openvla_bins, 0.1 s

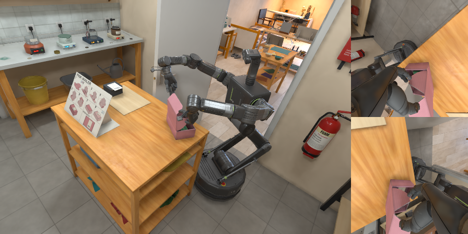R -40 -171 1426, 9 93 -36, 34 31 89, 64, tips 15 7 124, 24 86 125, 7 86 125, -10 40 66, -22 39 60. L 51 -4 1223, -46 -10 88, -57 -73 -38, 64, tips 15 -8 124, 24 -86 125, 6 -86 125, -10 -40 66, -21 -39 60. Base. Camera 1807, 11 -79 -60

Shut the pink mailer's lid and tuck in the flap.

127 133 124 126 124 127 170 128 128 128 128 128 128 128 128 128 128 128 128 128 128 128 123 126 132 129 129 133 169 128 128 128 128 128 128 128 128 128 128 128 128 128 128 128 128 128 128
